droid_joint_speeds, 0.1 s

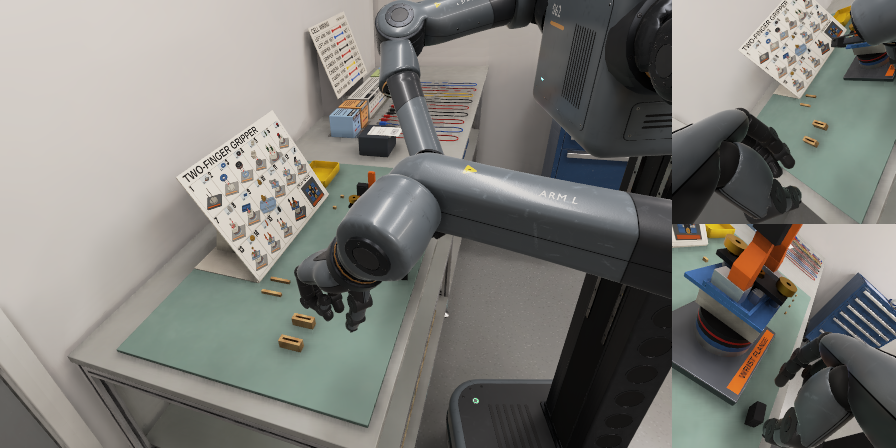R joints 86 13 -112 97 98 -87 -154, 373 -26 82, 0 -4 -100, -31 -95 4, 22, tips 17 19 124, 26 72 125, 6 44 75, -13 40 67. L joints -6 77 -2 123 86 -55 -18, 480 318 252, 0 -1 -100, -70 72 0, 19, tips 16 -29 123, 25 -65 125, 6 -65 124, -13 -40 67. Torso joints 837. Base. Camera 425 713 660, 11 -83 -55, -99 -7 -9

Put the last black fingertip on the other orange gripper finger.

[-0.20, -0.14, -0.09, -0.29, -0.08, 0.06, -0.04, 0.77, 0.000, 0.000, 0.000, 0.000, 0.000, 0.000, 0.000, 0.000, 0.000, 0.000, 0.000, 0.000, 0.00, 0.00, 0.00, 0.00, 0.00, 0.00, 0.00, 0.80, 0.000, 0.000, 0.000, 0.000, 0.000, 0.000, 0.000, 0.000, 0.000, 0.000, 0.000, 0.000, 0.001, 0.000, 0.000, 0.00]
